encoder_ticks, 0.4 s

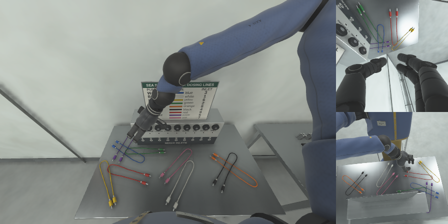R joints 116 24 -104 139 -45 -4 52, 466 136 1304, 6 50 -87, -91 39 16, 26, tips 0 -25 176, 15 23 178, -15 23 178. Torso joints 925. Base. Camera 140 -5 1746, 73 -1 -68, -1 -100 0
3367,2317,861,3633,1540,2006,2643,26,0,-25,176,15,23,178,-15,23,178,925,0,0,2048

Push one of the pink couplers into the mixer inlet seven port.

3244,2403,793,3639,1605,1953,2381,28,0,-26,176,15,24,178,-15,24,178,923,0,0,2048
